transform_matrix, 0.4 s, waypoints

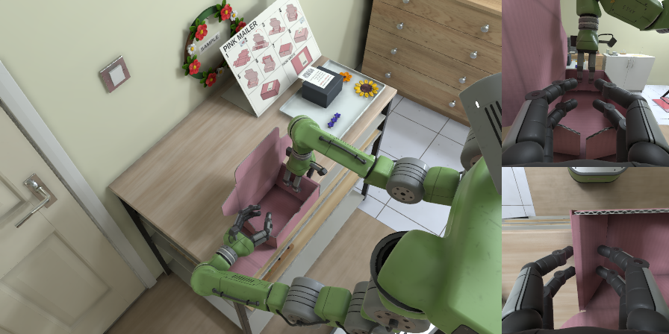R 520 -110 53, 3 2 -100, -1 100 2, 33, tips 18 -23 146, 18 26 148, -18 24 146, -18 -23 147. L 518 79 95, 1 -100 -5, -100 -1 0, 24, tips 19 20 147, 18 -20 146, -18 -20 147, -18 20 147. Base. Camera 71 532 1265, 41 -40 -82, -77 -63 -8
right matrix: -0.999 -0.010 0.035 0.520 -0.010 1.000 0.025 -0.110 -0.035 0.024 -0.999 0.053; gripper: 0.033; thumb: 0.018 -0.023 0.146; index: 0.018 0.026 0.148; middle: -0.018 0.024 0.146; ring: -0.018 -0.023 0.147
left matrix: -0.001 -1.000 0.014 0.518 -0.046 -0.014 -0.999 0.079 0.999 -0.002 -0.045 0.095; gripper: 0.024; thumb: 0.019 0.020 0.147; index: 0.018 -0.020 0.146; middle: -0.018 -0.020 0.147; ring: -0.018 0.020 0.147
base: 0.000 0.000 0.000

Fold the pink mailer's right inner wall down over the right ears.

right matrix: -0.999 -0.013 0.032 0.520 -0.013 1.000 0.008 -0.111 -0.032 0.008 -0.999 0.036; gripper: 0.031; index: 0.018 0.023 0.147; middle: -0.018 0.023 0.146; ring: -0.018 -0.024 0.147
left matrix: 0.002 -1.000 0.012 0.516 -0.035 -0.012 -0.999 0.078 0.999 0.001 -0.035 0.090; index: 0.018 -0.020 0.147; ring: -0.018 0.020 0.146
